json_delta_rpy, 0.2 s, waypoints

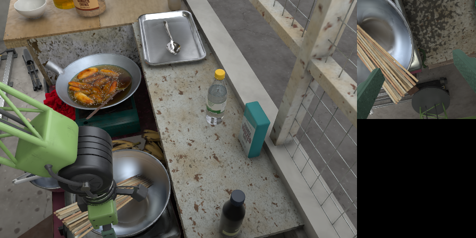R 986 -69 104, 0 0 -100, 0 -100 0, 104. Base. Camera 1070 -385 774, 16 64 -75, 97 -25 -1

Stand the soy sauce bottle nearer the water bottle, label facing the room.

{"arm": {"position": {"x": 0.0, "y": 0.2, "z": 0.0}}, "base": {"forward": 0.0, "left": -0.1, "turn_left": 0.0}}
